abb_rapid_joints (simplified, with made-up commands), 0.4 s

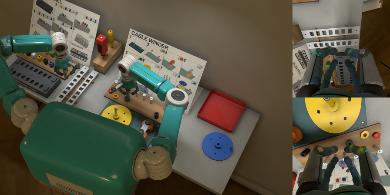R joints 82 13 -69 72 79 -92 53, 462 23 112, -1 -1 -100, 94 34 -1, 25, tips 0 -19 122, 19 0 122, 0 19 122, -19 0 122. L joints 88 80 -86 116 -80 78 -95, 409 326 184, -1 0 -100, -84 -54 1, 28, tips 0 21 123, 21 0 123, 0 -21 123, -21 0 123. Torso joints 447. Base. Camera -544 -460 1675, 53 21 -82, 37 -93 1
T_ROB_R: MoveAbsJ [81.6,13.4,-68.6,72.3,79.1,-91.8,53.3], v10, fine, tool0;
T_ROB_R: g_MoveTo 24.6;
T_ROB_R: Set_thumb [0.0,-19.4,122.4];
T_ROB_R: Set_index [18.5,0.0,121.7];
T_ROB_R: Set_middle [0.0,18.6,121.9];
T_ROB_R: Set_ring [-18.6,0.0,121.8];
T_ROB_L: MoveAbsJ [88.2,80.3,-86.2,115.9,-80.0,78.2,-95.2], v10, fine, tool0;
T_ROB_L: g_MoveTo 28.2;
T_ROB_L: Set_thumb [0.0,20.9,123.1];
T_ROB_L: Set_index [20.7,0.0,122.9];
T_ROB_L: Set_middle [0.0,-20.7,122.9];
T_ROB_L: Set_ring [-20.7,0.0,122.9];
Set_torso [447.4];
Set_base [0.0,0.0,0.0];

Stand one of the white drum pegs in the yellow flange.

T_ROB_R: MoveAbsJ [81.5,8.5,-68.9,51.3,77.9,-87.0,35.0], v300, fine, tool0;
T_ROB_R: g_MoveTo 27.4;
T_ROB_R: Set_thumb [0.0,-20.5,123.1];
T_ROB_R: Set_index [21.2,0.0,123.5];
T_ROB_R: Set_middle [0.0,20.3,123.6];
T_ROB_R: Set_ring [-20.3,0.0,123.5];
T_ROB_L: g_MoveTo 28.3;
T_ROB_L: Set_thumb [0.0,20.2,123.3];
T_ROB_L: Set_index [21.0,0.0,123.0];
T_ROB_L: Set_middle [0.0,-21.0,123.0];
T_ROB_L: Set_ring [-21.0,0.0,123.0];
